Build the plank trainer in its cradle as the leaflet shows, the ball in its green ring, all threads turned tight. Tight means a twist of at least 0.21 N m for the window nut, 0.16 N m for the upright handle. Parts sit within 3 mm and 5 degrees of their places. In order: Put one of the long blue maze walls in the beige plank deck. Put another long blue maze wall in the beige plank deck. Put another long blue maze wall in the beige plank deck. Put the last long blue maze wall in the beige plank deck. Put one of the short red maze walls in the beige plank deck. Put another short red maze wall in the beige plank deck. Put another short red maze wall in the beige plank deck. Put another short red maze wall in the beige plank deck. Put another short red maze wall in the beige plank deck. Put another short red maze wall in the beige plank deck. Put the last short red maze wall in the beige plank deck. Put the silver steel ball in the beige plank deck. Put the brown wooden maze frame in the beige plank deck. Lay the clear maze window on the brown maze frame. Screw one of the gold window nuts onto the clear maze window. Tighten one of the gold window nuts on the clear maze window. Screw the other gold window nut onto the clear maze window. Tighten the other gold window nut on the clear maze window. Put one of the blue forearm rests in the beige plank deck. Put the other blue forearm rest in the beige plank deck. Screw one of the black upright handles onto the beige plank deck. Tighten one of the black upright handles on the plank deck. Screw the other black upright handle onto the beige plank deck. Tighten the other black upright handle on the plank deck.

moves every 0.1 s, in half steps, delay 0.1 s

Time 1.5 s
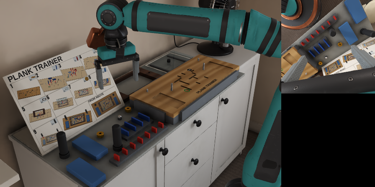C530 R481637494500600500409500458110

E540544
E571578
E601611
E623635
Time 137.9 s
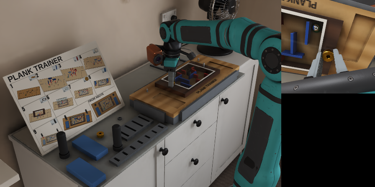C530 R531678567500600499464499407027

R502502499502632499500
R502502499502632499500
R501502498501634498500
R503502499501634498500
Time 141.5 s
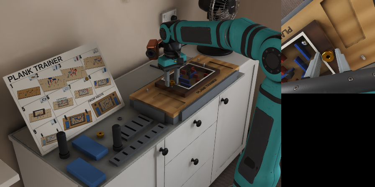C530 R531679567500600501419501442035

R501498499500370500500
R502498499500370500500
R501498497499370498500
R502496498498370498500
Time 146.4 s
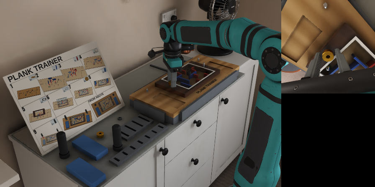C530 R531679567500600500458500591035

R501498498499368502500
R501498498499370502500
R502498499501370502500
R502498499501370502500
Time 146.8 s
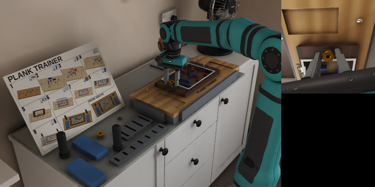C530 R531679567500600500408500540035

R501498497501370502500
R500498498500370500500
R500498498500370500500
R500498500500368500500
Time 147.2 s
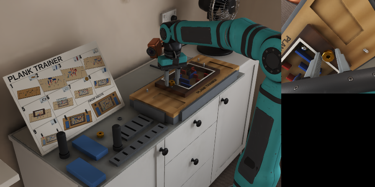C530 R531679567500600500408500460035

R503498499499368502500
R501498498499370502500
R502498499500370500500
R499498498500370500500
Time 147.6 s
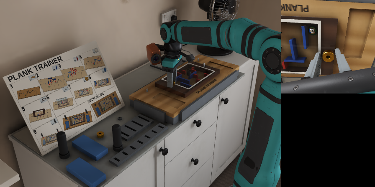C530 R531679567500600500477500403035

R500498498500368498500
R500496498498376498500
R502496498500416500500
R503498499500460500500
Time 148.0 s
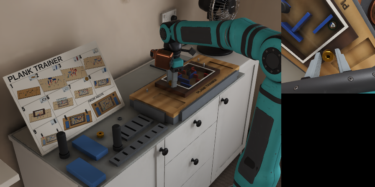C530 R530679567500600500544500410035

R501498498500490500500
hold
hold
R501498498500502500466
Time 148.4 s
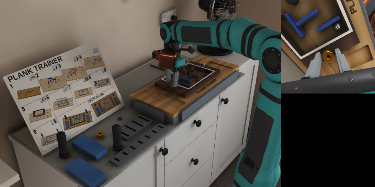C530 R531679567500600500553500415035

hold
R501498498500500500500
hold
R501498498500508500500
R501498498500546500500
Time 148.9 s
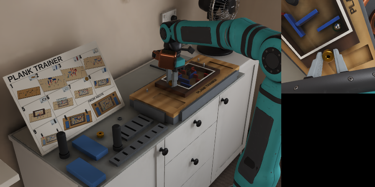C530 R531679567500600500553500415027

R501498498500588500500
R501498498500620500500
R502498499500628500500
R502498498500630500500
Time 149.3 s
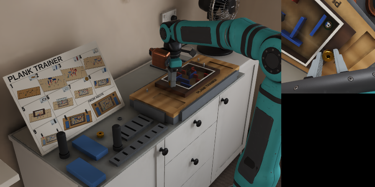C530 R531679567500600500511500401027

R502498498500630500500
R502498499500632500500
R502498499500632500500
R501498499500632500500
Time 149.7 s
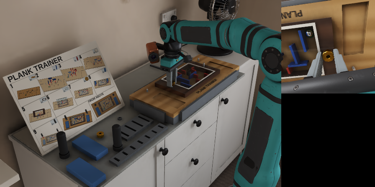C530 R531679567500600500435500424027

R501498498503630500500
R501498498503630499500
R502498498502630500500
R502498498500630500500
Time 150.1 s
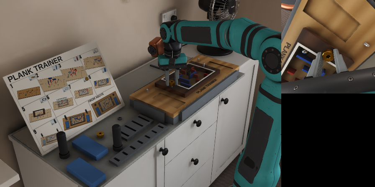C530 R531679567500600500400500497027

R502498500500630500500
R502498499499630498500
R502498499500632497500
R501498499501632499500
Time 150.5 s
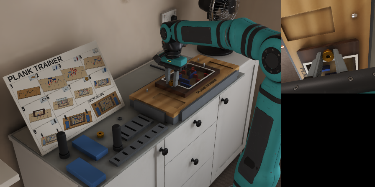C530 R531679567499600500437500578027

R501498498501632498500
R501498498500630500500
R502498498500630500500
R502498498500630500500
